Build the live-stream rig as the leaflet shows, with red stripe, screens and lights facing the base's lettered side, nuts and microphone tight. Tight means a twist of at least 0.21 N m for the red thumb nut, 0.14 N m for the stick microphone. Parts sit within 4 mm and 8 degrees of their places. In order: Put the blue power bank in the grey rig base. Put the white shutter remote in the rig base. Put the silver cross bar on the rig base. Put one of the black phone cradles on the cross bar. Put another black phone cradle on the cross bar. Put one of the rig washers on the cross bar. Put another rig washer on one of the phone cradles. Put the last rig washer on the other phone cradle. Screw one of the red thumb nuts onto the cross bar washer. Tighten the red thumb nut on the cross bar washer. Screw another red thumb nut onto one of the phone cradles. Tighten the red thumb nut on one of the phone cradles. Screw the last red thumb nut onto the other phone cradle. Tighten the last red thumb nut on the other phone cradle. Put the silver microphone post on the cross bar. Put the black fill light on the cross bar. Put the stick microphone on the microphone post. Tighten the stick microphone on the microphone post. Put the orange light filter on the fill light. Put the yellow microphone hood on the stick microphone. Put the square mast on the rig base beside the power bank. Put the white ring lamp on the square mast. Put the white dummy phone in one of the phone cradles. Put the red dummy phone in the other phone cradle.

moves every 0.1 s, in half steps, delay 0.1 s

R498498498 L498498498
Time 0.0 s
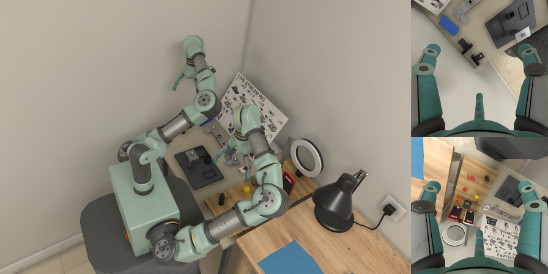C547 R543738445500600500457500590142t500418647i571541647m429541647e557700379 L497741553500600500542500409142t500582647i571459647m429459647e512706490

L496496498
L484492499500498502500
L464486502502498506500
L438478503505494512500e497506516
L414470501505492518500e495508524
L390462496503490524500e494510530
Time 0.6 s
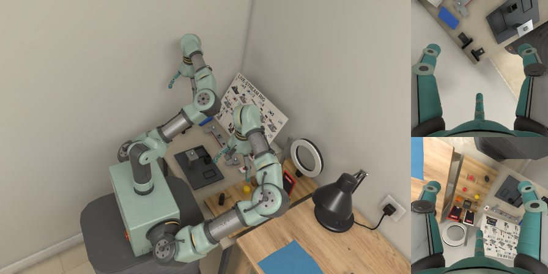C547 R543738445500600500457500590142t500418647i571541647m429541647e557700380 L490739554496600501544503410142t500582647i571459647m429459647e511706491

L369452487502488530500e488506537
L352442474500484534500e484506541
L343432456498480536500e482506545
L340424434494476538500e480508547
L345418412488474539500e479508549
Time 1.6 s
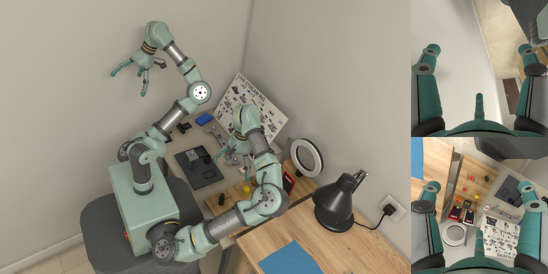C547 R543737445500600500457500590142t500418647i571541647m429541647e557700380 L433710525453586481565519426142t500582647i571459647m429459647e503707508

L487436338477460515500e474518545
L512448347478460509500e476520541
L533458360480462505500e478520539
L547468375482464501500e478518535
L554478393486468499500e482518533
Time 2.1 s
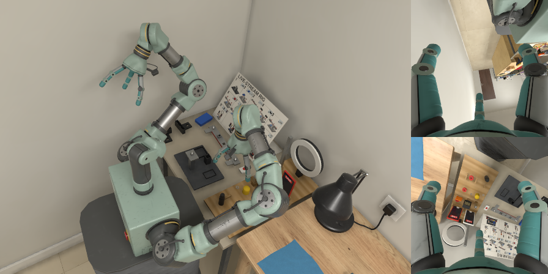C547 R543738445500600500457500590142t500418647i571541647m429541647e557700380 L432698492455577455582515444142t500582647i571459647m429459647e497710518

L557486411490470497500e484518529
L554492429492476494500e485514525
L545496446494480494500e489514519
L534498462496486496500e495512512
L521500477e496510508
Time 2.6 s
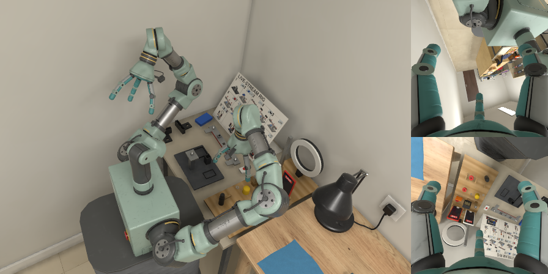C547 R543738445500600500457500590142t500418647i571541647m429541647e557700380 L444696475466575443591510460142t500582647i571459647m429459647e493712523

L509498487
hold
hold
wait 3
L496498494
L496496492
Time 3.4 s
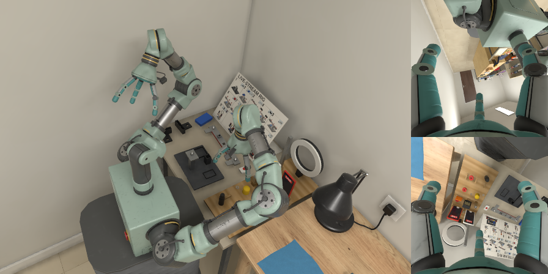C547 R543737445500600500457500590142t500418647i571541647m429541647e557700380 L446696474468574441592509462142t500582647i571459647m429459647e492713524

hold
hold
L498498496
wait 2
L500498496500498500500
L504498492500496500500
L515500483500492498500
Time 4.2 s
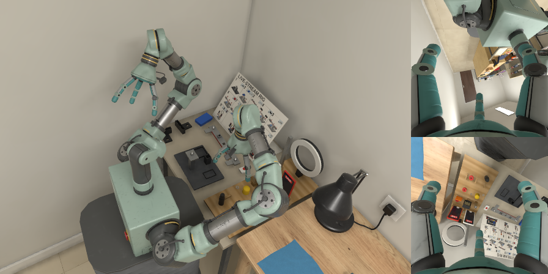C547 R543738445500600500457500590142t500418647i571541647m429541647e557700380 L446696473468574441592509462142t500582647i571459647m429459647e492713524

L529502474500488498500e497508510
L546504466502484498500e491512517
L564510459502478496500e485514521
L584518456504472494500e485518523
L602526459506468494500e481522527
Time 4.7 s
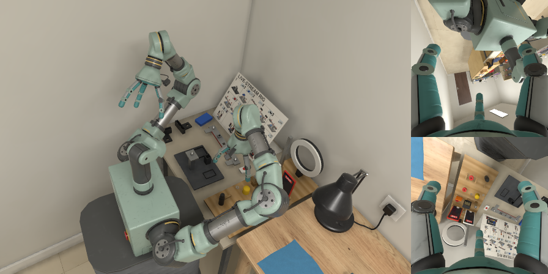C547 R543738445500600500457500590142t500418647i571541647m429541647e557700380 L453697468475575439595508471142t500582647i571459647m429459647e491714526

L618536466508464492500e478524531
L631550477512462491500e474528533
L640566491518462491500e470530536
L645584510522462491500e466532538
L646598530528464491500e462532538
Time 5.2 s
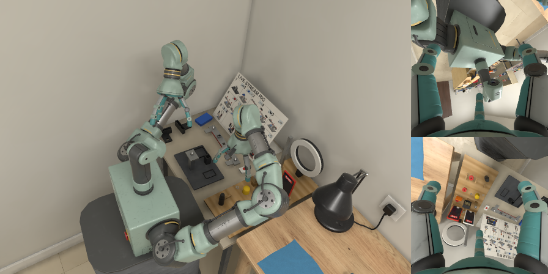C547 R543738445500600500457500590142t500418647i571541647m429541647e557700380 L479705462494580440600504496142t500582647i571459647m429459647e486718532

L639612551532466492500e460534538
L626624569536470496500e460534536
L609632584538474498500e458536536
L589634595540480502500
L567634601540484504500
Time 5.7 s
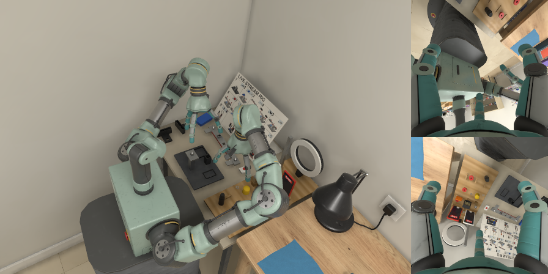C547 R543737445500600500457500590142t500418647i571541647m429541647e557700380 L509730474509591460598499519142t500582647i571459647m429459647e479725540

L548630604538488506500
L529622601536492508500
L517610593533496510500
L504594580529498512500
L498578566525500511500
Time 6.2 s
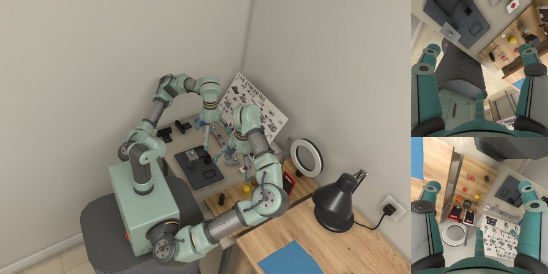C547 R543738445500600500457500590142t500418647i571541647m429541647e557700380 L519757496506599486596497526142t500582647i571459647m429459647e470732546

L493560552519500509500
L492542536514500505500
L495524520508500504500
L496510508
hold
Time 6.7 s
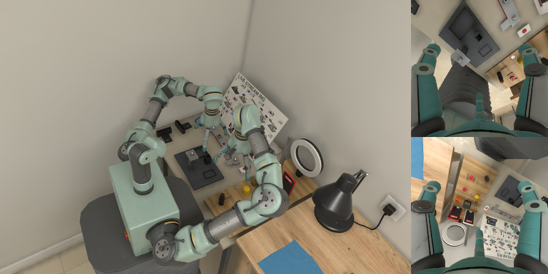C547 R543738445500600500457500590142t500418647i571541647m429541647e557700380 L519771508500600499596500526142t500582647i571459647m429459647e465735548

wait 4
L500496496
hold
hold
L500496498
hold
hold
hold
B501498499
B503488492
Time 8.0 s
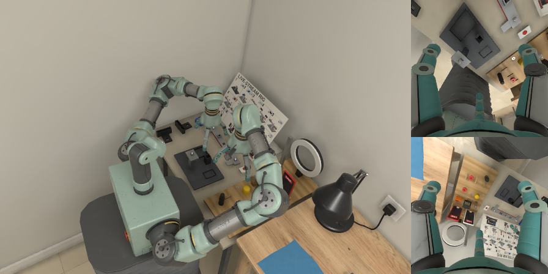C547 R543738445500600500457500590142t500418647i571541647m429541647e557700380 L519771509500600500596500526142t500582647i571459647m429459647e465735548

B506474482
B507464475
B507465476
B505477484
hold
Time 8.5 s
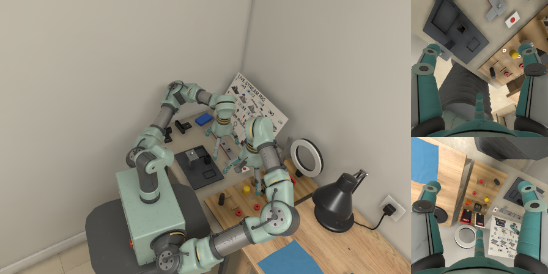C547 R554738428499600500463500593142t500418647i571541647m429541647e563700362 L534771493499600500598501520142t500582647i571459647m429459647e482734536

hold
hold
hold
hold
hold
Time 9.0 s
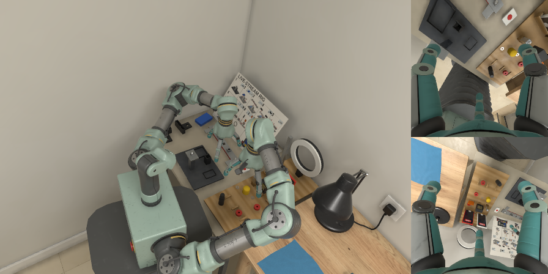C547 R552737429500600499464501593142t500418647i571541647m429541647e564700361 L533771494500600499598500520142t500582647i571459647m429459647e483735535

hold
hold
L492498504
hold
hold
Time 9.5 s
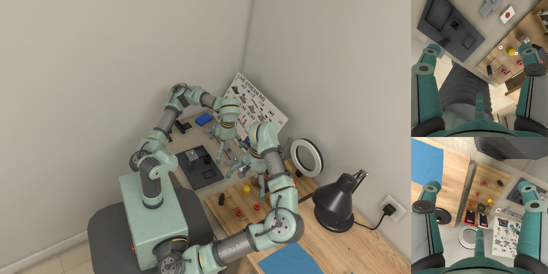C547 R554738426500600500464500593142t500418647i571541647m429541647e564700360 L535771492500600500598500519142t500582647i571459647m429459647e484735534

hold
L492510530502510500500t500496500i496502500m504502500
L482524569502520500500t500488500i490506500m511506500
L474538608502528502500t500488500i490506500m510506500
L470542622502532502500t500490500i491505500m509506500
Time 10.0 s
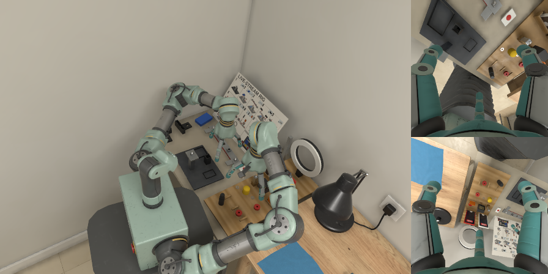C547 R554738426500600500464500593142t500418647i571541647m429541647e564700360 L534773496500600500599500515137t500577647i566462647m434462647e480735536

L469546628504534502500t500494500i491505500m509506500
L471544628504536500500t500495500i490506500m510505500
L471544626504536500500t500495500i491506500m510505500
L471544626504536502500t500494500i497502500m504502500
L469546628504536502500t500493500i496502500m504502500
